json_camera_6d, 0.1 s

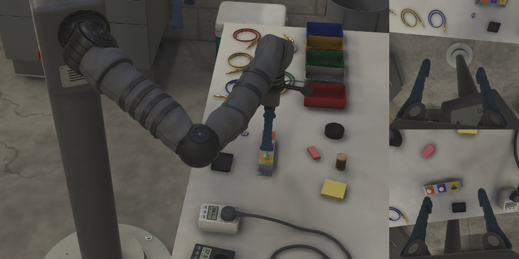R 201 2 1733, 1 77 64, -15 63 -76, 124. L -32 -335 1813, 1 77 64, -23 62 -75, 124. Camera 1250, -1 -77 -64
{"right": {"position": [0.201, 0.002, 1.733], "rotation": [0.989, 0.083, -0.123, -0.148, 0.634, -0.759], "gripper": 0.124}, "left": {"position": [-0.032, -0.335, 1.813], "rotation": [0.973, 0.137, -0.187, -0.231, 0.625, -0.746], "gripper": 0.124}}

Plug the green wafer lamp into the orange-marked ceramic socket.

{"right": {"position": [0.201, 0.019, 1.745], "rotation": [0.989, 0.084, -0.123, -0.148, 0.634, -0.759], "gripper": 0.084}, "left": {"position": [-0.032, -0.335, 1.813], "rotation": [0.973, 0.138, -0.186, -0.231, 0.625, -0.746], "gripper": 0.124}}
